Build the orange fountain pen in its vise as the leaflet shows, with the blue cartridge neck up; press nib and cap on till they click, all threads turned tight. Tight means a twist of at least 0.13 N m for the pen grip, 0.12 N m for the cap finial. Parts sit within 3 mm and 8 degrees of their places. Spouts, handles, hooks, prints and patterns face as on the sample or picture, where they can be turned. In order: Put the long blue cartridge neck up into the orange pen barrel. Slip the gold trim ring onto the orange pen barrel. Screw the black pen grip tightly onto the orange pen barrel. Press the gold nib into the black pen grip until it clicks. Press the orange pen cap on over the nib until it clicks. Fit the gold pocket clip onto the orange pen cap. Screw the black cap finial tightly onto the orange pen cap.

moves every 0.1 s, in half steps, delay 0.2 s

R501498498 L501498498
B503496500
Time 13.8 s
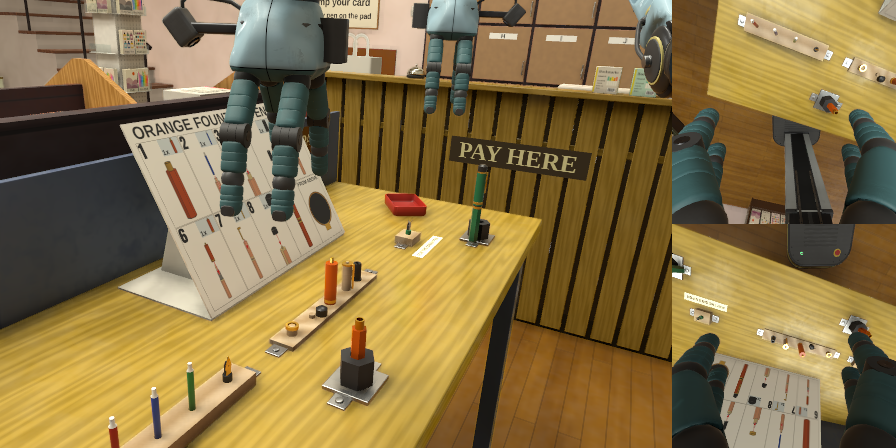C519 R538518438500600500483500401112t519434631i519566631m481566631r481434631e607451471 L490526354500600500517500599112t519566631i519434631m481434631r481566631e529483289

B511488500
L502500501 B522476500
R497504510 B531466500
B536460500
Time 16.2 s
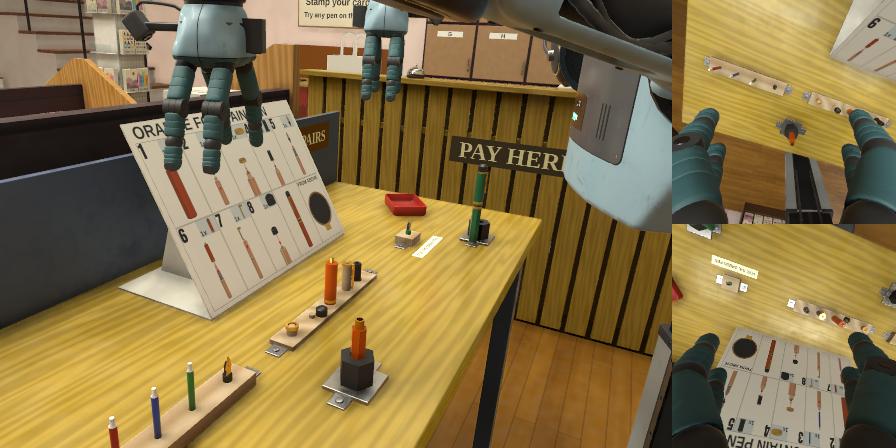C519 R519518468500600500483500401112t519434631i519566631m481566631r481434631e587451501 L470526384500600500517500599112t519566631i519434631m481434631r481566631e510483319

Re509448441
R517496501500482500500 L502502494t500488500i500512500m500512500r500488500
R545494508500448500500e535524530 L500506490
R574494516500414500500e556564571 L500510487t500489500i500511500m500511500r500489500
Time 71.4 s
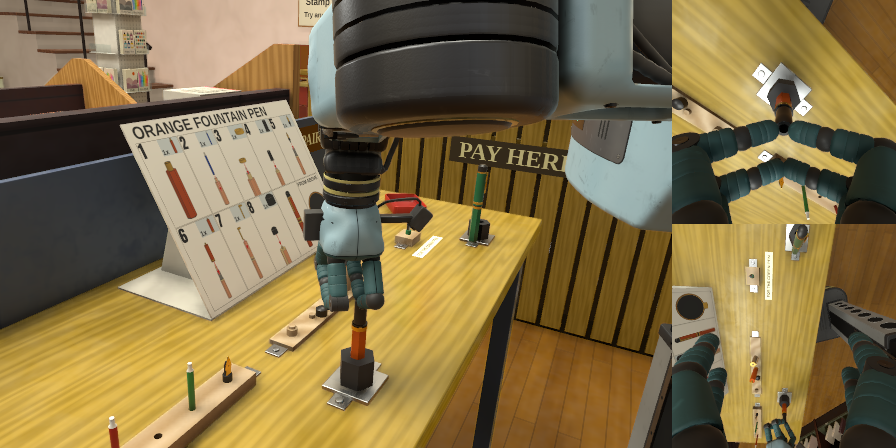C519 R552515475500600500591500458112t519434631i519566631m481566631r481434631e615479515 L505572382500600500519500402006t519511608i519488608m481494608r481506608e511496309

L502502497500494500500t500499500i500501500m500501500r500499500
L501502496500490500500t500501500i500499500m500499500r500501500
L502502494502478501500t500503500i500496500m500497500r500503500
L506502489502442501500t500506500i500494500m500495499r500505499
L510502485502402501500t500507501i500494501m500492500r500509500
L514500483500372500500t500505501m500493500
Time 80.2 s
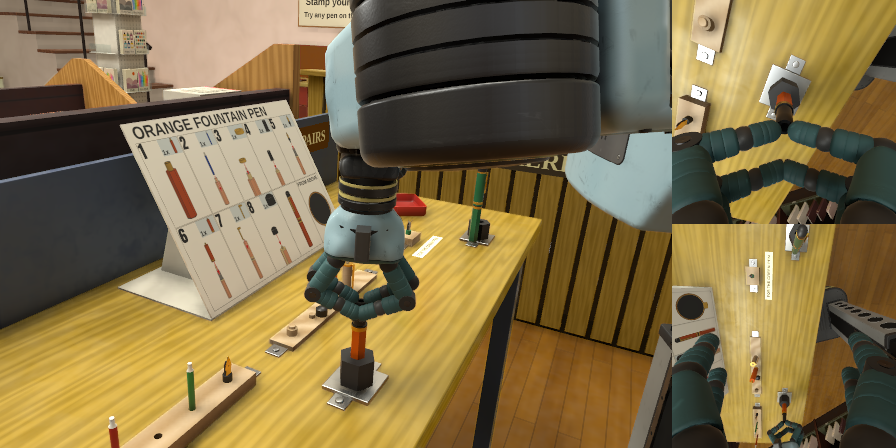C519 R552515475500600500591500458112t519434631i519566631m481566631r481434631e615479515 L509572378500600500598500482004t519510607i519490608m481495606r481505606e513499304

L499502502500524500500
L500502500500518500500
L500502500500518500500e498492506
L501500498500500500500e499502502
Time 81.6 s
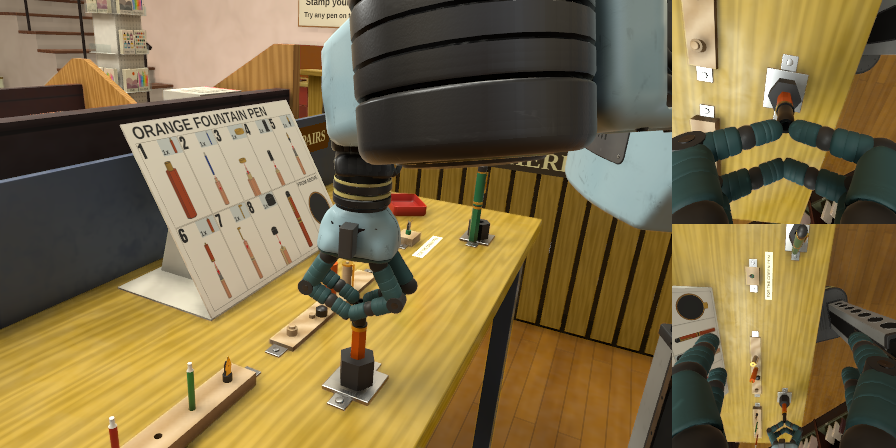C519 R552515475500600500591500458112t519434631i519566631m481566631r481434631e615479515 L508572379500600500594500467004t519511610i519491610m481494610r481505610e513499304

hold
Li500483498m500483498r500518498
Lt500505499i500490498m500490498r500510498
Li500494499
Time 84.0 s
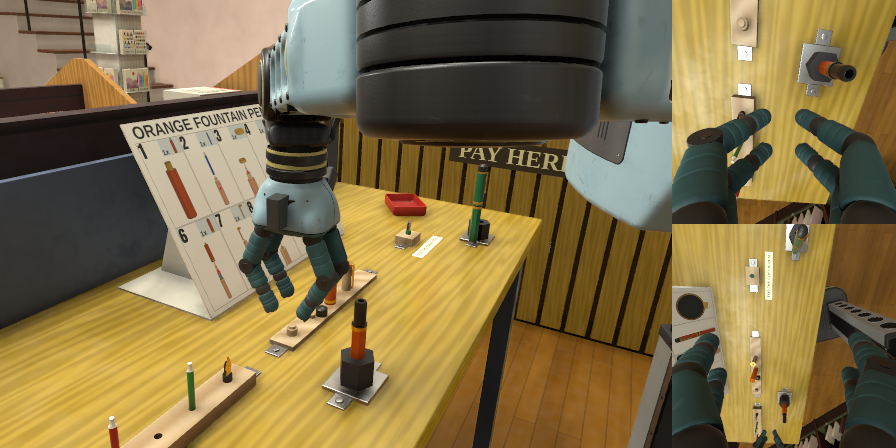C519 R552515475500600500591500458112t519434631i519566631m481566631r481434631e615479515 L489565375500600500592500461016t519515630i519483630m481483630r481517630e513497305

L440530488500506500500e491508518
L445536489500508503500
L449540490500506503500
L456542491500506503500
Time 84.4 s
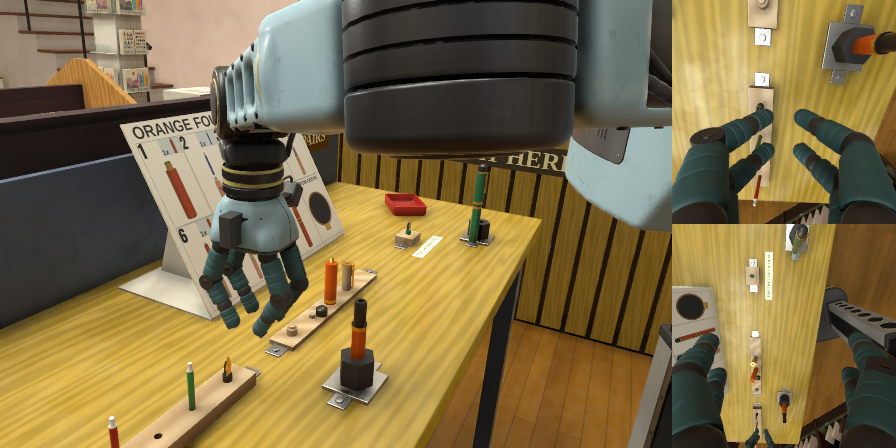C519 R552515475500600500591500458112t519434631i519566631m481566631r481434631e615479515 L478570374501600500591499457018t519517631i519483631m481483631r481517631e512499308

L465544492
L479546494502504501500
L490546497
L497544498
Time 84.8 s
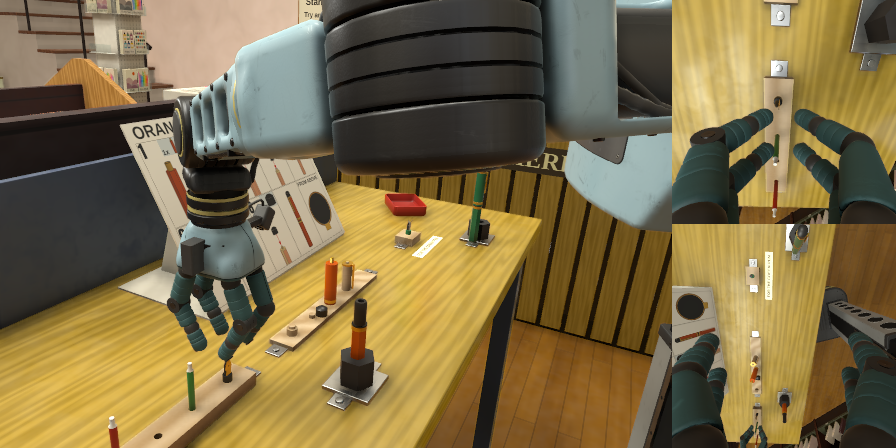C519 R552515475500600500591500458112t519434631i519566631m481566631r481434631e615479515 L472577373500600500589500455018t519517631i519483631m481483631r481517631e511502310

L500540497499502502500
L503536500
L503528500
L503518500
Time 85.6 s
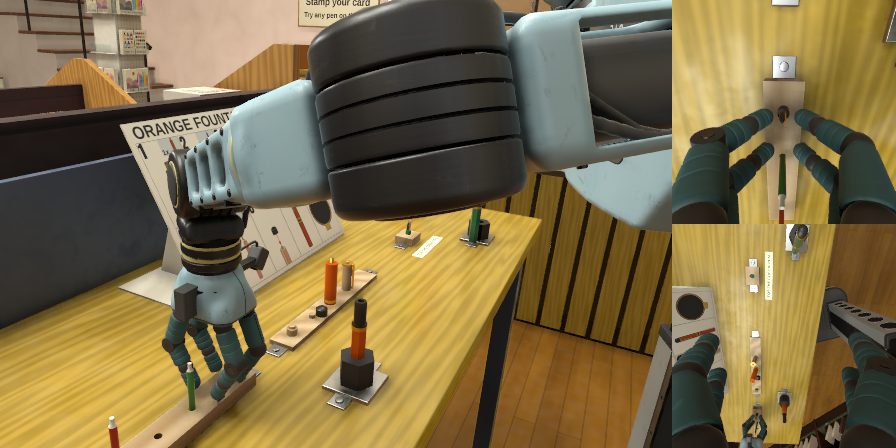C519 R552515475500600500591500458112t519434631i519566631m481566631r481434631e615479515 L470588373500600500588500453018t519517631i519483631m481483631r481517631e510507313

Lt500495500i500505500m500506500r500495500
Lt500495500i500505500r500495500
Lt500495500i500506500m500506500r500495500
Lt500495500i500506500m500506500r500495500
Lt500495500i500506500m500506500r500495500
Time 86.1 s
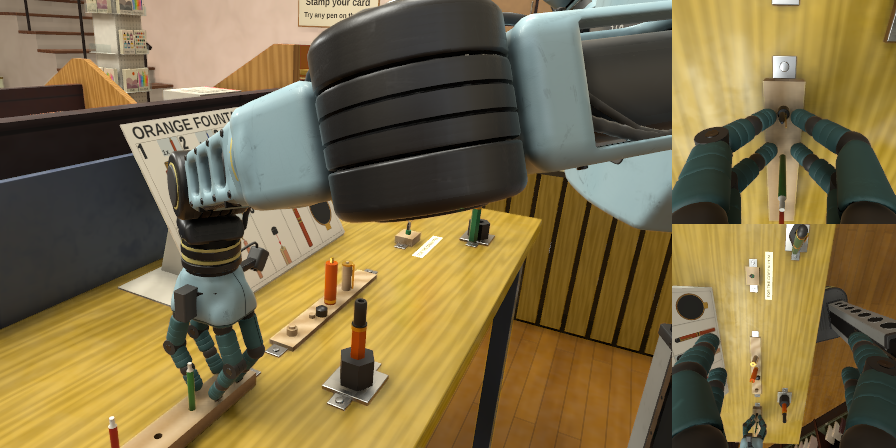C519 R552515475500600500591500458112t519434631i519566631m481566631r481434631e615479515 L470588373500600500588500453009t519512631i519487631m481488631r481513631e510507313

Lt500500499i500501500m500506500r500495500
Li500500499r500495500
Lt500496498i500507497m500504498r500496498
Lt500492498i500511496m500508496r500492496
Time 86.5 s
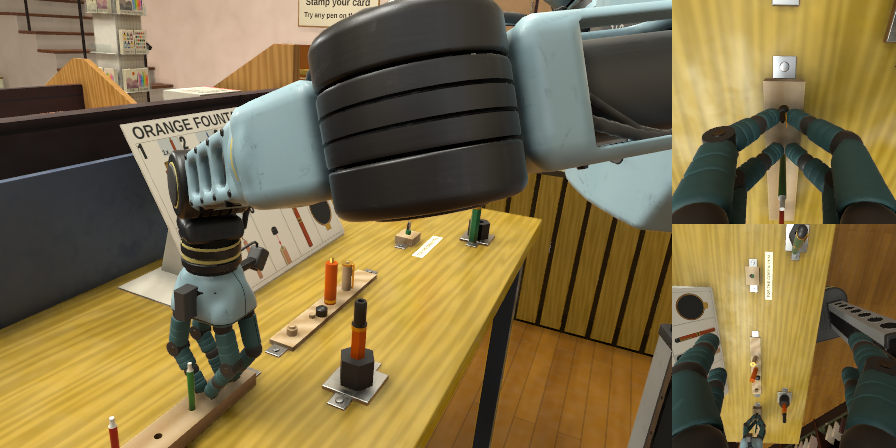C519 R552515475500600500591500458112t519434631i519566631m481566631r481434631e615479515 L470588373500600500588500453004t519509632i519489632m481493631r481508631e510507313

Li500511496
hold
hold
L502486497
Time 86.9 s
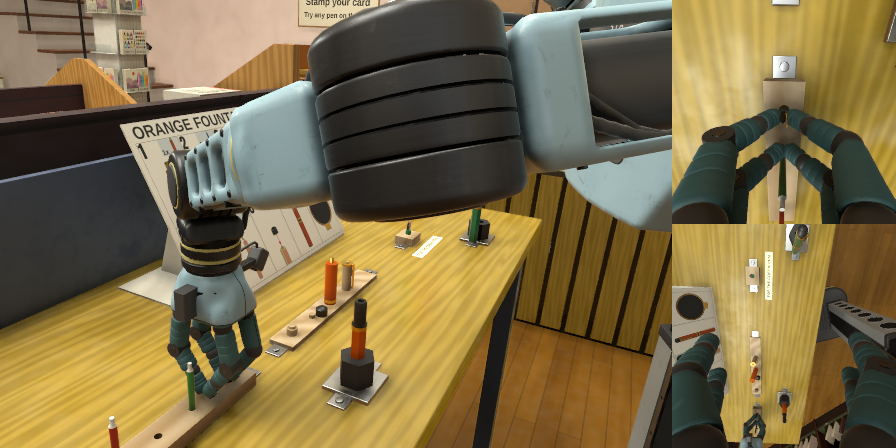C519 R552515475500600500591500458112t519434631i519566631m481566631r481434631e615479515 L470588373500600500588500453002t519508631i519490632m481495631r481507631e510507313

L504466498
L517436501
L539414506
L567402510500502500500
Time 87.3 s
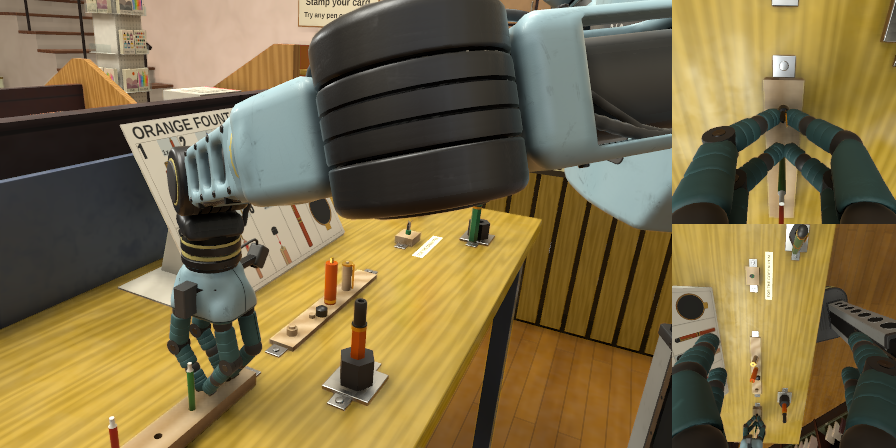C519 R552515475500600500591500458112t519434631i519566631m481566631r481434631e615479515 L470585373500600500588500453002t519508631i519490632m481495631r481507631e510505311

L590402513
L607410517e516454467
L617418520501502498500
L622434521500504497500
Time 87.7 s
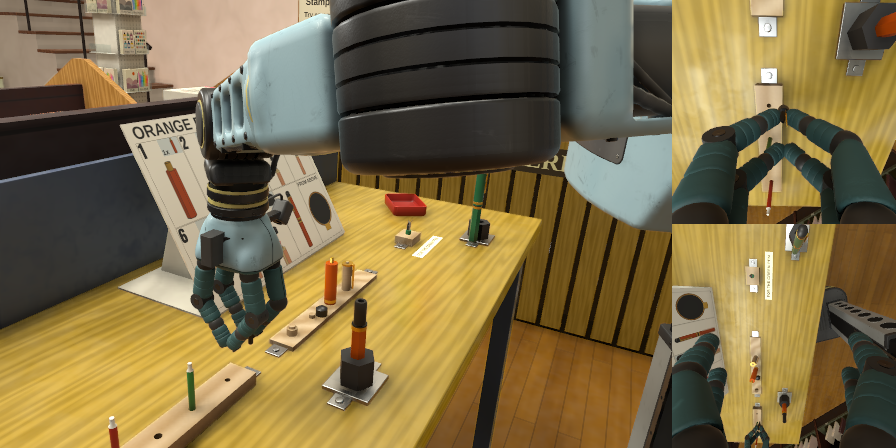C519 R552515475500600500591500458112t519434631i519566631m481566631r481434631e615479515 L481570374499600500588501452002t519508631i519490632m481495631r481507631e513498305

L619448518
L601472514
L575496509
L546508506
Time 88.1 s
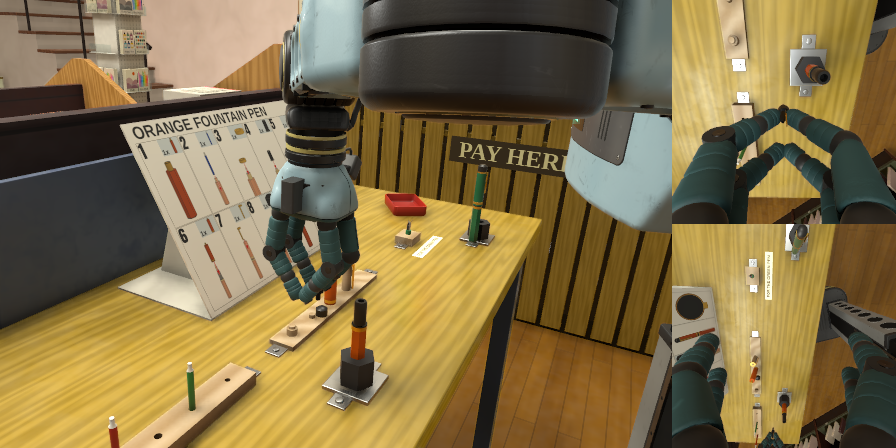C519 R552515475500600500591500458112t519434631i519566631m481566631r481434631e615479515 L500559378499600500587501451002t519508631i519490632m481495631r481507631e514493303

hold
L510504500
hold
hold
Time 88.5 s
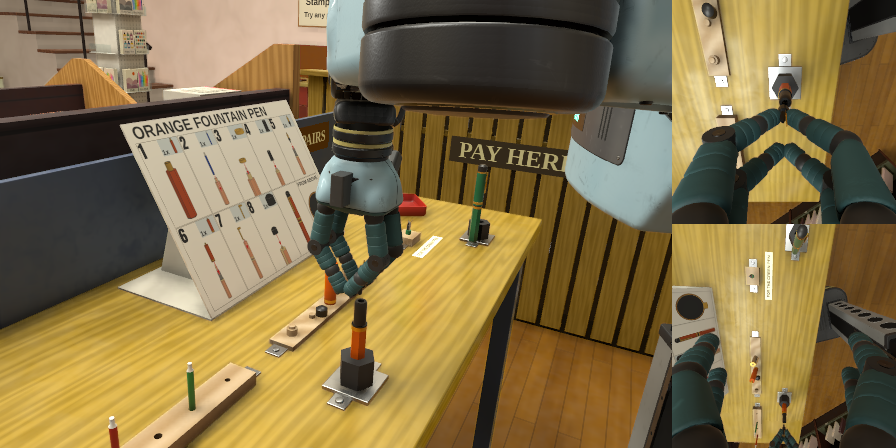C519 R552515475500600500591500458112t519434631i519566631m481566631r481434631e615479515 L507559379499600500587500451002t519508631i519490632m481495631r481507631e514494304

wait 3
L501500498
hold
hold
L501502498500502500500
L500502500498506499500
L498504499497508498500
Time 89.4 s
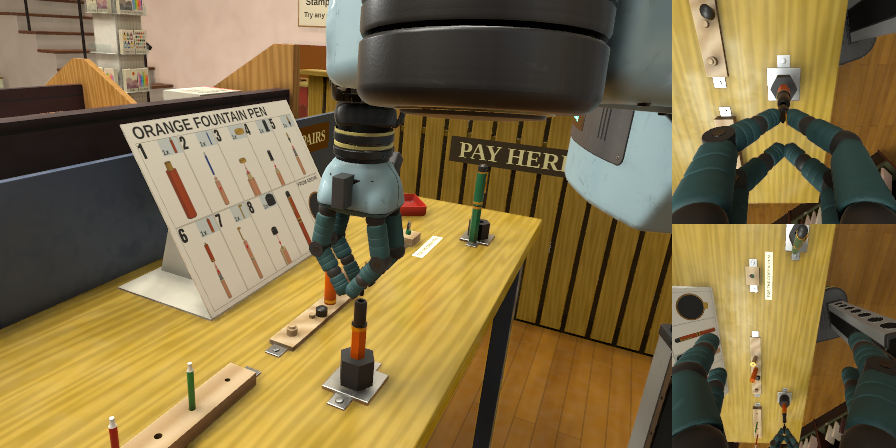C519 R552515475500600500591500458112t519434631i519566631m481566631r481434631e615479515 L507560379500600500587500451002t519508631i519490632m481495631r481507631e514494304

L498506499497508498500
L501508498
L501508498
L501510498
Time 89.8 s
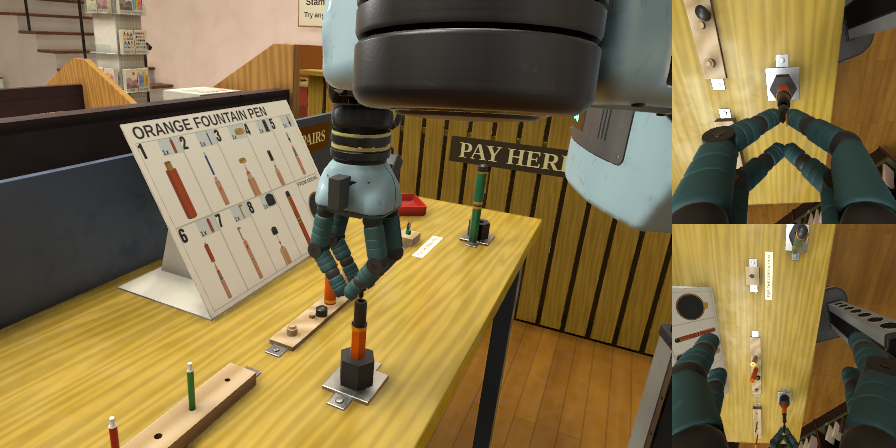C519 R552515475500600500591500458112t519434631i519566631m481566631r481434631e615479515 L507561379501600498585498447002t519508631i519490632m481495631r481507631e513494305

L501510498
L502512497
L502512497
L502510497
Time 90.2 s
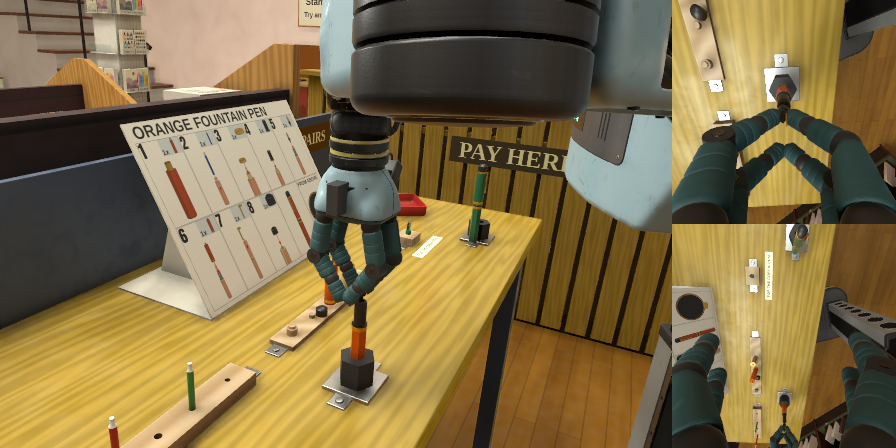C519 R552515475500600500591500458112t519434631i519566631m481566631r481434631e615479515 L507562379501600498585498447002t519508631i519490632m481495631r481507631e513495305

L501506498
hold
L501502498
hold
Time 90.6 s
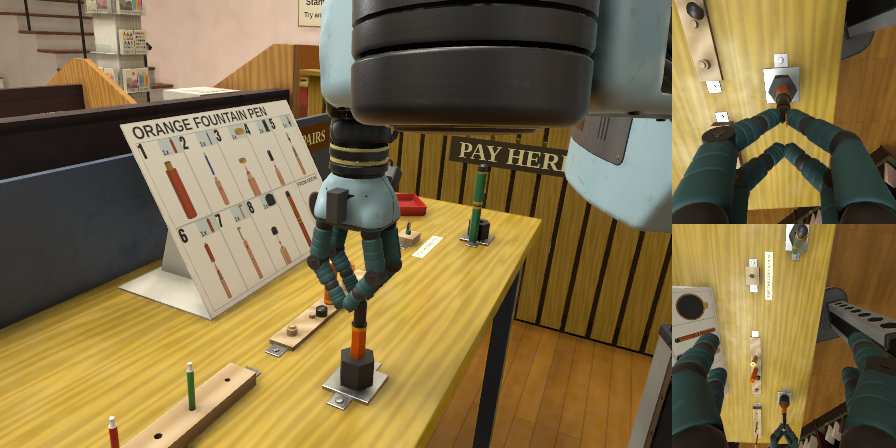C519 R552515475500600500591500458112t519434631i519566631m481566631r481434631e615479515 L507564379501600498585498447002t519508631i519490632m481495631r481507631e513496305

hold
Lt500492496i500515493m500511494r500489494
L501504498t500486493i500523487m500519488r500481489
L501506498t500482490i500530482m500525483r500475484
L502510497
L502514497
L502516497
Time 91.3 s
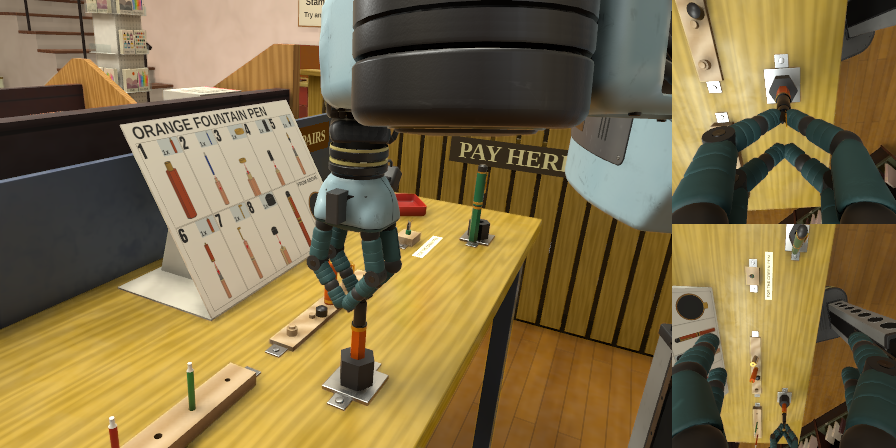C519 R552515475500600500591500458112t519434631i519566631m481566631r481434631e615479515 L507564379501600499585498447000t519507630i519491631m481496630r481506630e513496305

L501520498
L501522498
L502524497
L501528496
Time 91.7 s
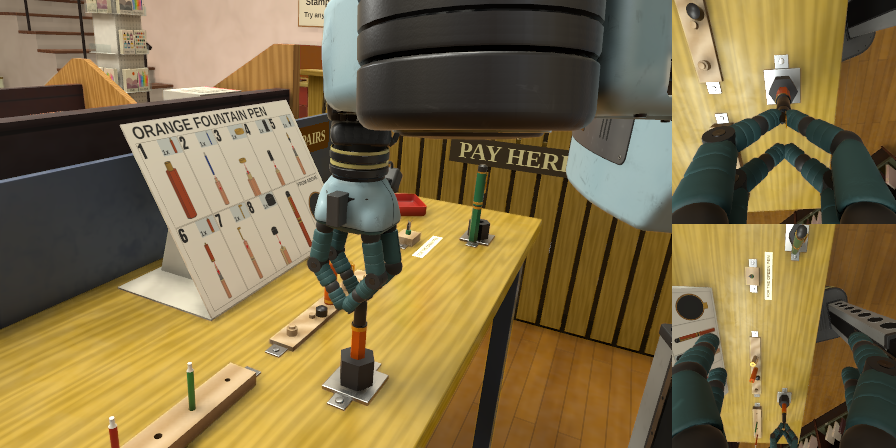C519 R553515475500600500591500458112t519434631i519566631m481566631r481434631e615479515 L507565379501600499585498447000t518507630i519491631m481496630r481506630e513496305

L501532496
L500500497498500499500
hold
L498500499497500500500
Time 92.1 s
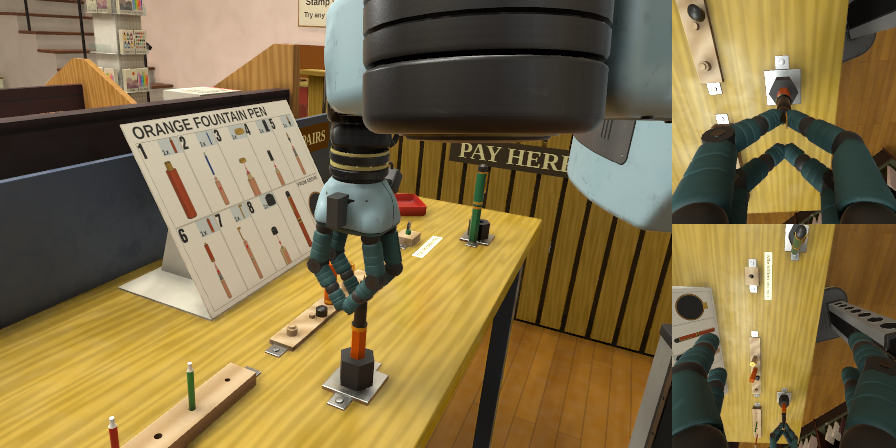C519 R553515475500600500591500458112t519434631i519566631m481566631r481434631e615479515 L507565379501600500585499447000t518507629i519491630m481496630r481506630e513497304

hold
hold
L504502498
L504502498497500500500t500490495i500516492m500514492r500486492
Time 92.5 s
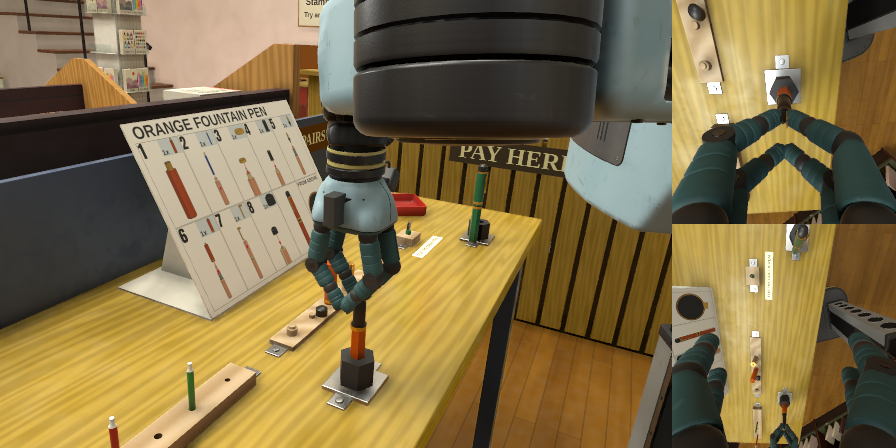C519 R552515476500600500591500458112t519434631i519566631m481566631r481434631e615479515 L507564379502600500585498447000t519508630i519492631m481496630r481506630e513496304

Lt500499499i500502499m500501499r500499499
L502500497t500502500i500498500m500498500r500502500
L502498497t500504500i500496500m500496500r500504500
L502488497t500510500i500491500m500489500r500510500
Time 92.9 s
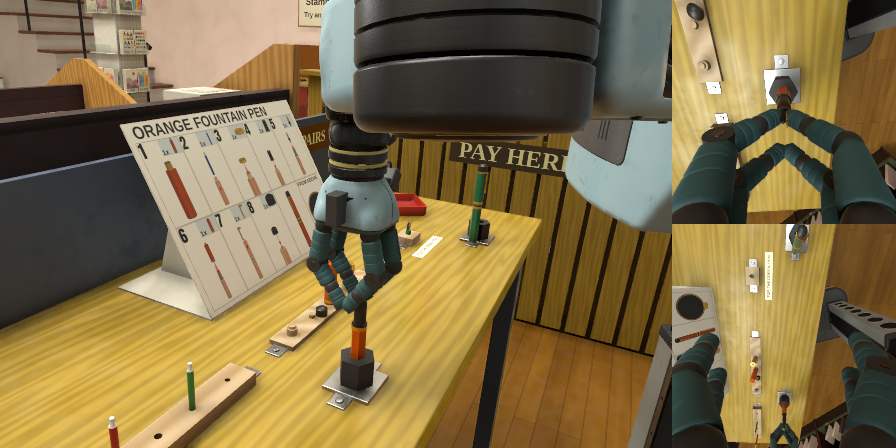C519 R552515475500600500591500458112t519434631i519566631m481566631r481434631e615479515 L507564379502600499585498447002t519509630i519490631m481495630r481507630e513496305

L502468497t500515501i500486500m500485501r500513501
L502452504t500511501i500489500
L499448517t500505501i500494500r500508500
L495458542i500499500m500496500r500504500
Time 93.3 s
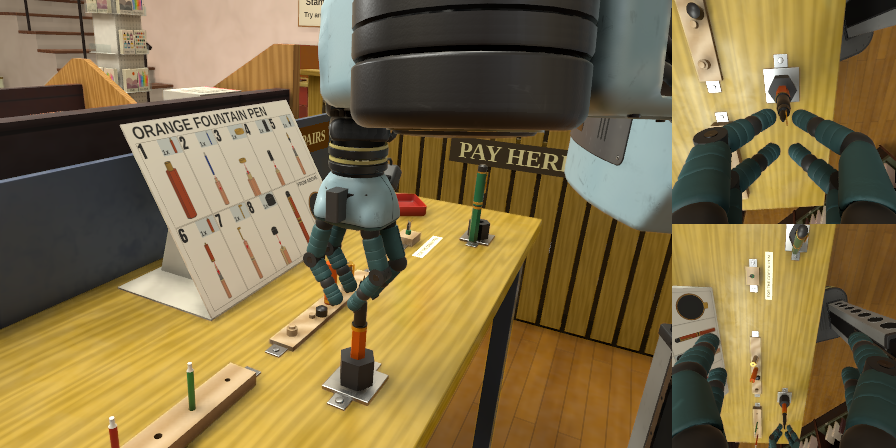C519 R552515475500600500591500458112t519434631i519566631m481566631r481434631e615479515 L507562379502600498585498447023t519520630i519481631m481484631r481517631e513495305

L487476574502500501500
L483496604
L480512625
L478524633503498502500e472508631
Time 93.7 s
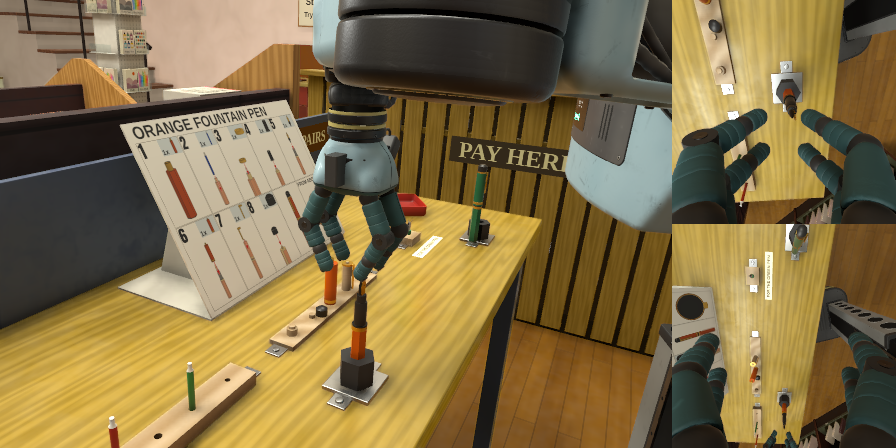C519 R552515475500600500591500458112t519434631i519566631m481566631r481434631e615479515 L505555387502600498585498447029t519523631i519478631m481478631r481522631e509493314

L479534635
L480544630
L481554623
L483560602
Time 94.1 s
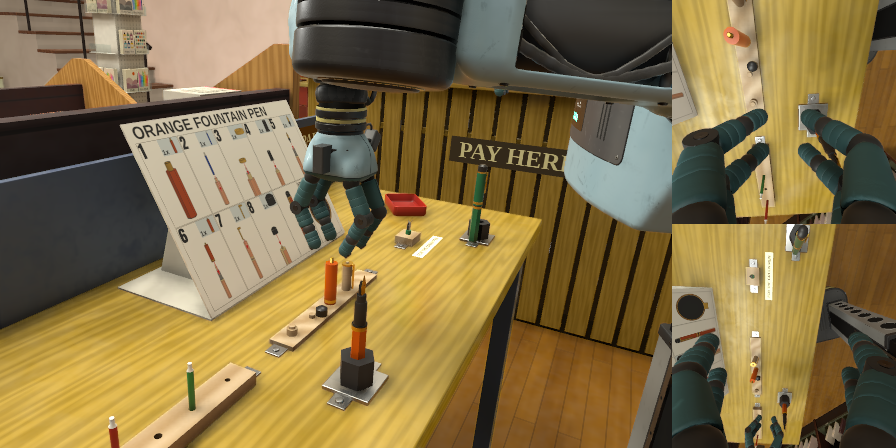C519 R552515476500600500591500458112t519434631i519566631m481566631r481434631e615479515 L502559409502600498585498448028t519522631i519478631m481478631r481522631e506495336

L489562571505500504500
L494552539
L497534516
L500516503
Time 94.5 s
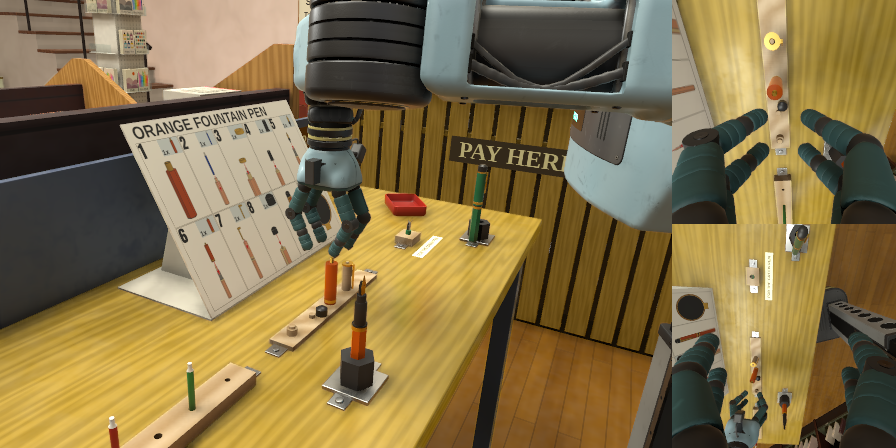C519 R552515476500600500591500458112t519434631i519566631m481566631r481434631e615479515 L499569425501600499585499448028t519522631i519478631m481478631r481522631e507501351

hold
hold
hold
L502512497
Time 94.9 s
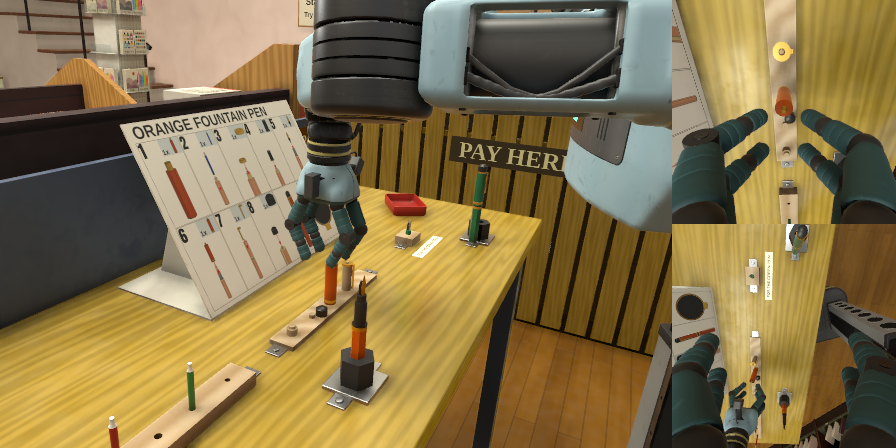C519 R552515475500600500591500458112t519434631i519566631m481566631r481434631e615479515 L499572426500600500585500448028t519522631i519478631m481478631r481522631e507502351

L502524497
L502536497
L502536497
L502528497
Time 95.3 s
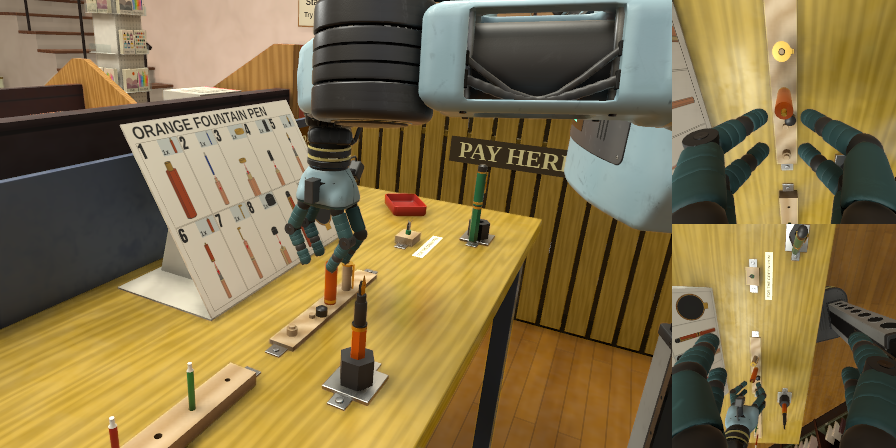C519 R552515476500600500591500458112t519434631i519566631m481566631r481434631e615479515 L499575426500600500585500448028t519522631i519478631m481478631r481522631e507504352

L501518498
hold
hold
hold
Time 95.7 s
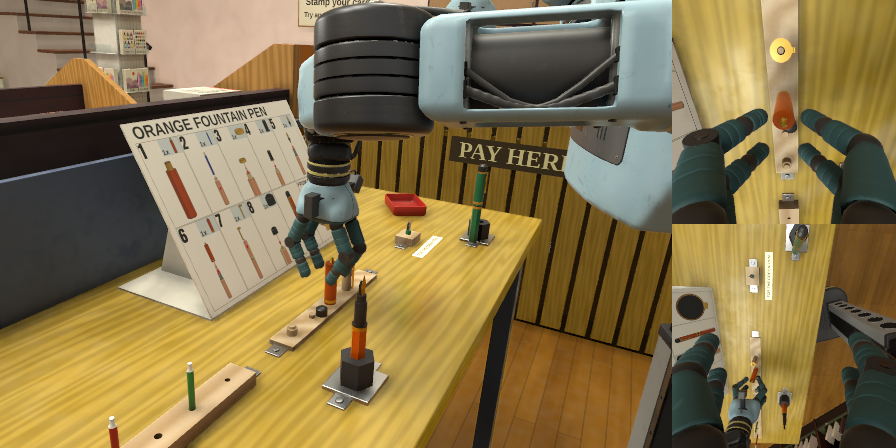C519 R552515476500600500591500458112t519434631i519566631m481566631r481434631e615479515 L499579426500600500585500448028t519522631i519478631m481478631r481522631e508505352

hold
Lt500495500i500505500m500505500r500495500
hold
Lt500495500m500505500
Lt500495500i500505500m500505500r500495500
Lt500495500i500505500m500505500r500495500
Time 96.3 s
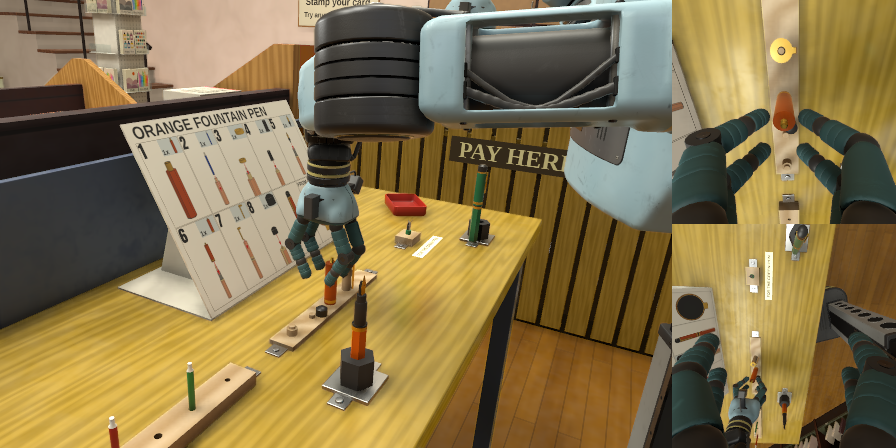C519 R552515476500600500591500458112t519434631i519566631m481566631r481434631e615479515 L499579426500600500585500448021t519518631i519481631m481481631r481518631e508506352

Lt500495500m500505500
Lt500500499i500499500m500505500r500495500
Lt500501499m500505500r500495500
Li500500499m500505500r500495500
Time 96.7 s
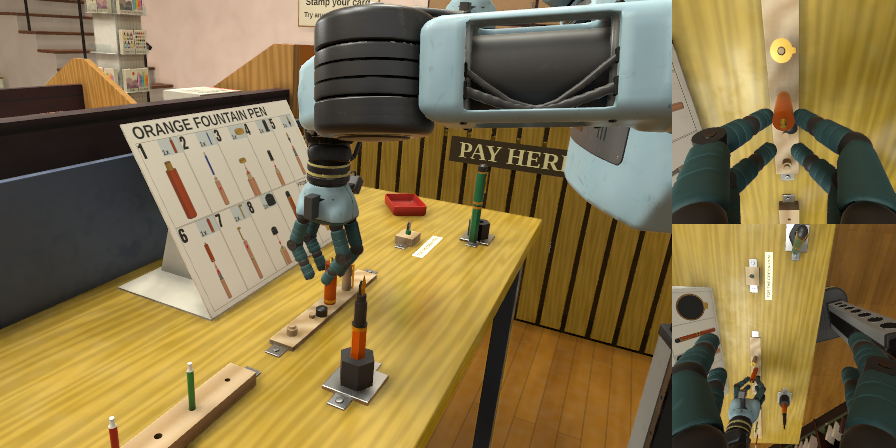C519 R552515476500600500591500458112t519434631i519566631m481566631r481434631e615479515 L499579426500600500585500448015t518515632i519483632m481487631r481514631e508505352

Lm500505500r500495500
Lm500505500r500495500
Lt500501500m500505500r500495500
Lt500498499i500505499m500504498r500497498
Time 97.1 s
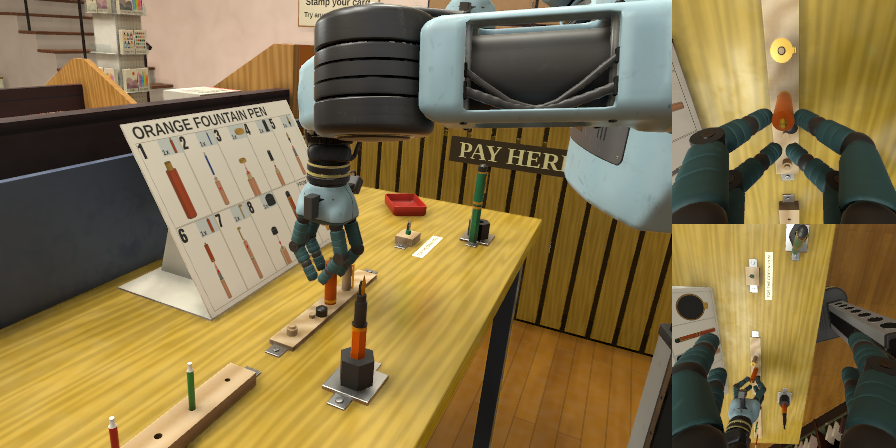C519 R552515476500600500591500458112t519434631i519566631m481566631r481434631e615479515 L499579426500600500585500448018t519516631i519482631m481492631r481508631e508506352

Lt500494498i500509497m500508496r500493496
Lr500493496
Lt500495499
hold
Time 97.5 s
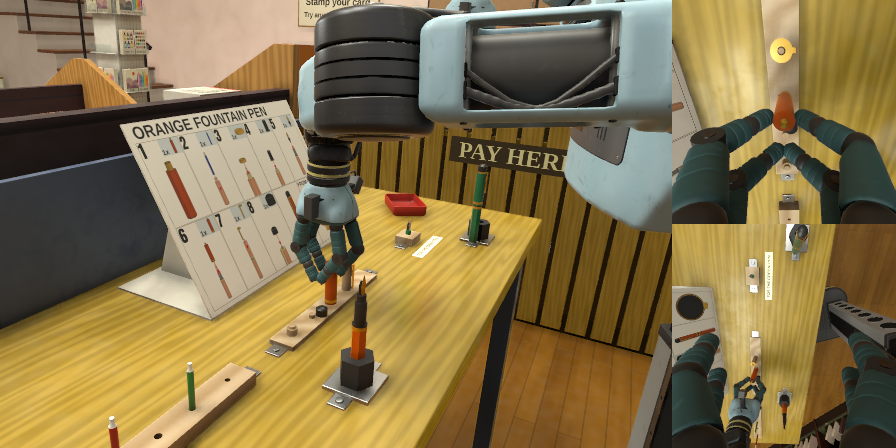C519 R552515476500600500591500458112t519434631i519566631m481566631r481434631e615479515 L499579426500600500585500448015t519516630i519484631m481494631r481507631e508506352

hold
L502480497
L503456493
L506426477
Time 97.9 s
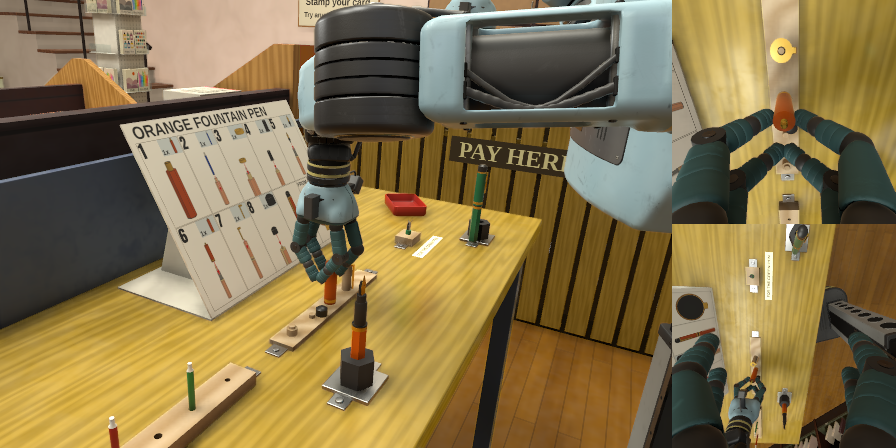C519 R552515476500600500591500458112t519434631i519566631m481566631r481434631e615479515 L499579426500600500585500448014t519515631i519485630m481494631r481506630e508505352

L509406456
L515396430
L518398407
L522404392
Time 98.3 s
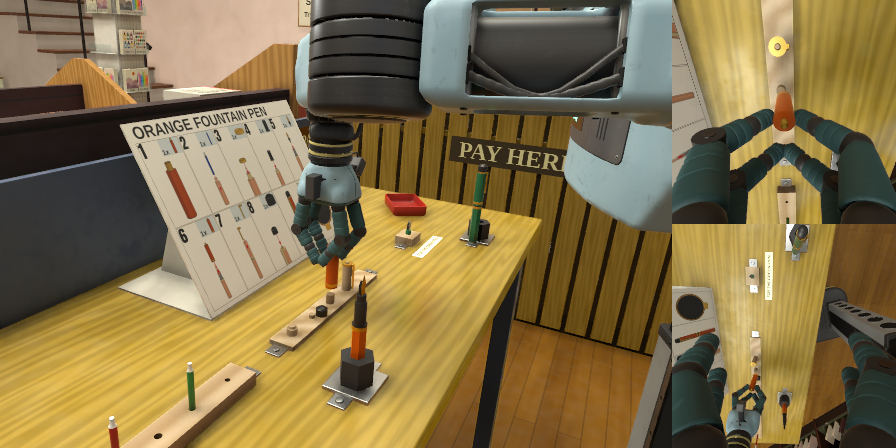C519 R552515476500600500591500458112t519434631i519566631m481566631r481434631e615479515 L499568423500600501585501448014t519515631i519485630m481494631r481506630e506498345

L524412381499500502500
L526422375
L526430372
L526442375
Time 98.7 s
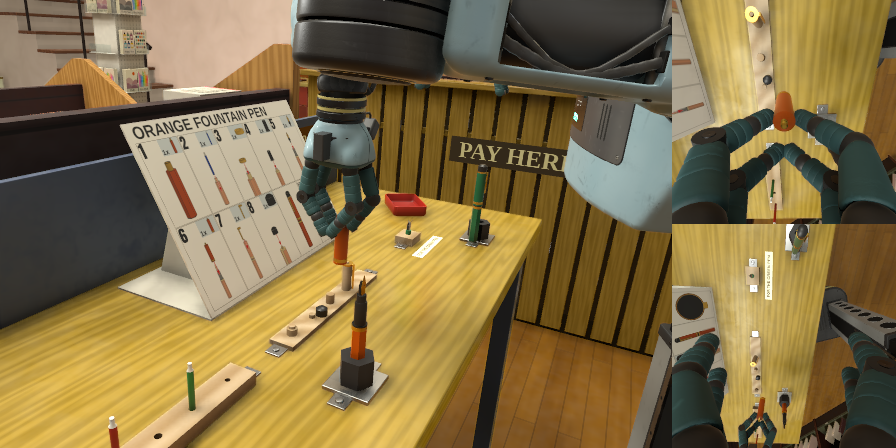C519 R552515475500600500591500458112t519434631i519566631m481566631r481434631e615479515 L502554408499600501585502448014t519515631i519485630m481494631r481506630e506492331

L524454381e543482389
L519478405
L514498432498500499500
L510508462
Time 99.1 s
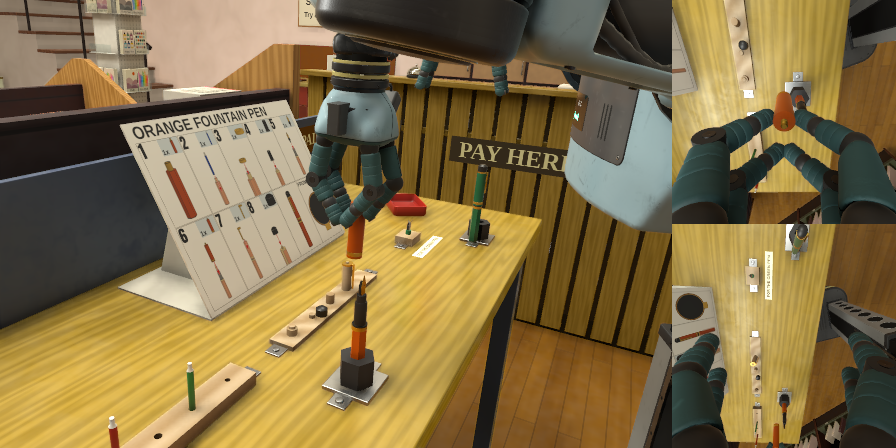C519 R552515475500600500591500458112t519434631i519566631m481566631r481434631e615479515 L506543386498600502585503448014t519515631i519485630m481494631r481506630e513488307

hold
hold
hold
hold
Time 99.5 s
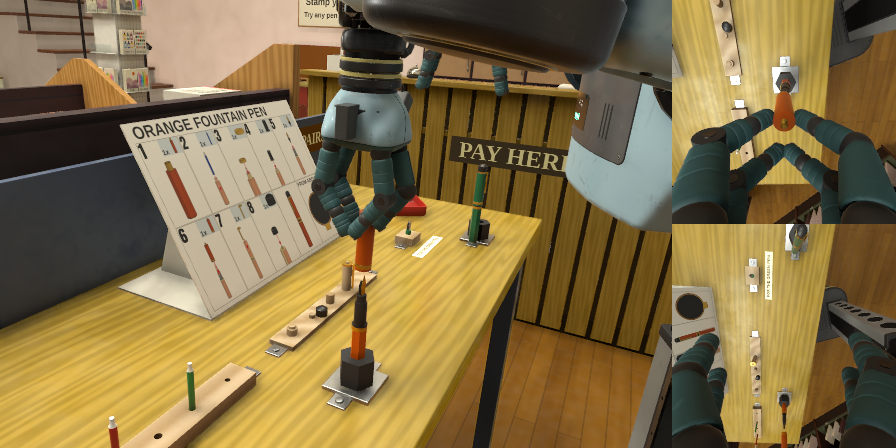C519 R552515475500600500591500458112t519434631i519566631m481566631r481434631e615479515 L507543379498600501585502448014t519515631i519485630m481494631r481506630e515488302

L500502497500500497500
L500508497498500496500
L500514497
L501518498
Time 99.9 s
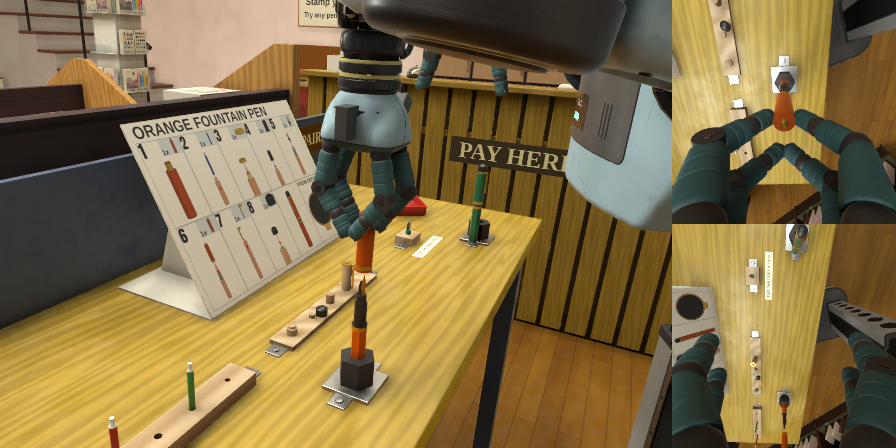C519 R552515475500600500591500458112t519434631i519566631m481566631r481434631e615479515 L507544379499600501585501448014t519515631i519485630m481494631r481506630e515488302

L501524498
L502530497
L502534497
L501536498
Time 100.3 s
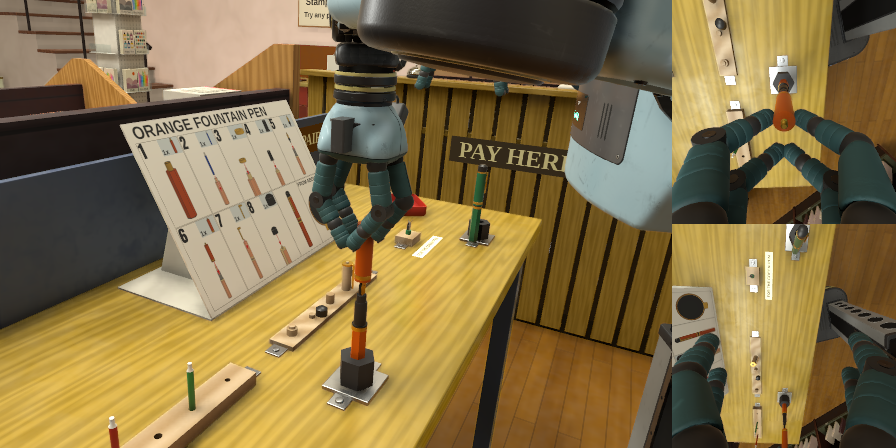C519 R552515475500600500591500458112t519434631i519566631m481566631r481434631e615479515 L507548379501600500585499448014t519515631i519485630m481494631r481506630e515490303

L501536498
L501536498
L501536498
L504536498
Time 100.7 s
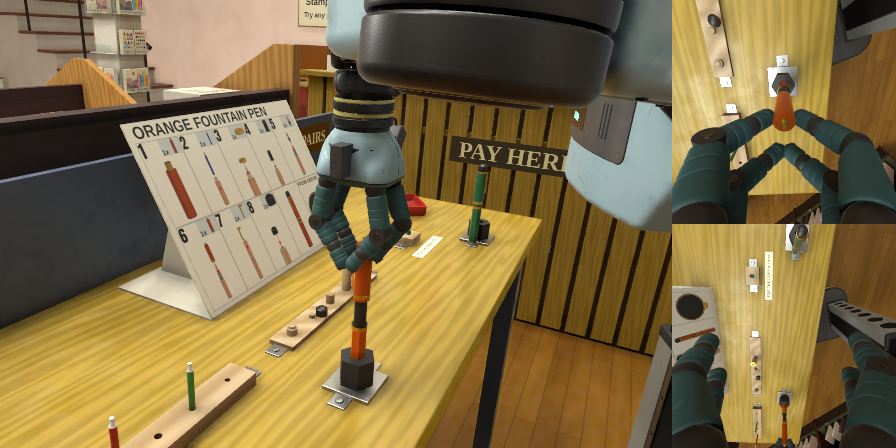C519 R552515475500600500591500458112t519434631i519566631m481566631r481434631e615479515 L507554379501600500585499448014t519515631i519485630m481494631r481506630e514493303

L503528500
L503520500
L501510498
hold
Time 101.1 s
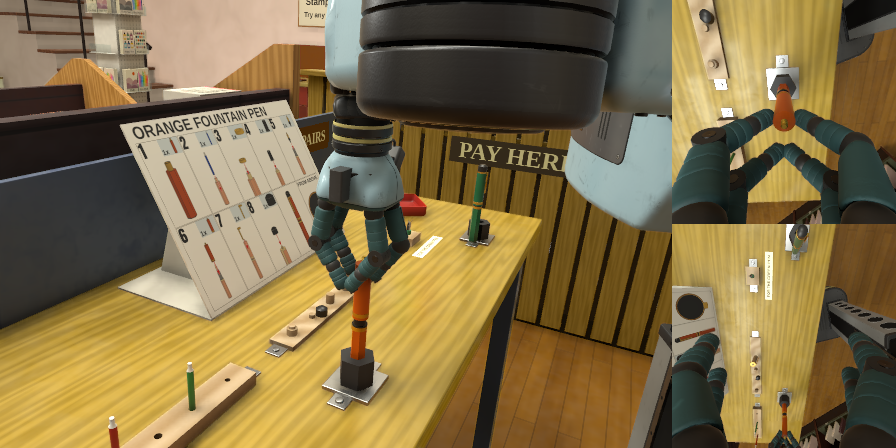C519 R552515475500600500591500458112t519434631i519566631m481566631r481434631e615479515 L507559379501600500585499448014t519515631i519485630m481494631r481506630e514495303

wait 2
Lt500498499i500503499m500503498r500497498
L501496498t499500500i500499500m500499500r500499500
L501490498t500502500i500498500m500498500r500502500
L501484498t500504500i500496500m500496500r500504500
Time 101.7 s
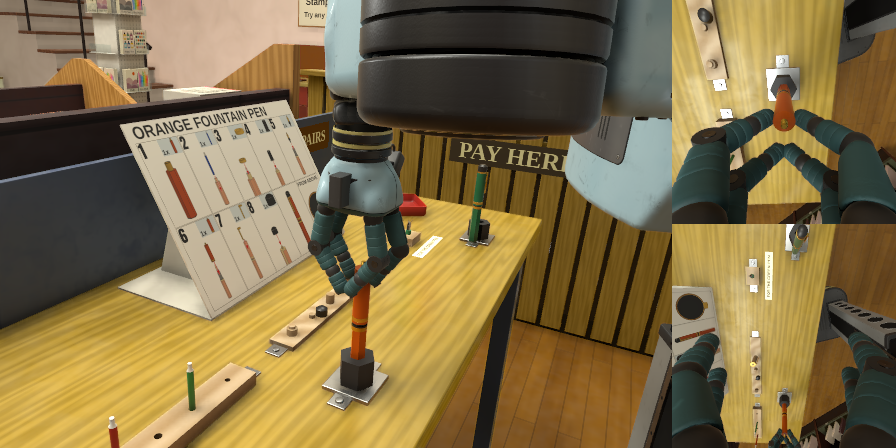C519 R552515475500600500591500458112t519434631i519566631m481566631r481434631e615479515 L507560379501600500585500448015t518515631i519484631m481494631r481507630e514496303

L504478498t500505500i500496500m500496500r500505500
L504478498t500503500i500497500m500493500r500508500
L502484497t500499500i500501500m500491500r500509500
Lt500499500m500492500
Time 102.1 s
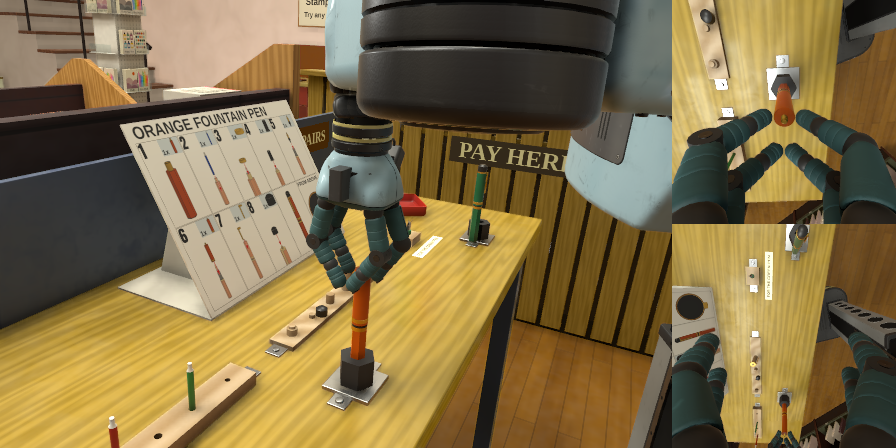C519 R552515475500600500591500458112t519434631i519566631m481566631r481434631e615479515 L507557379500600500585500448023t518520631i519480631m481490631r481511631e514494303

L501496498i500501500
hold
hold
hold
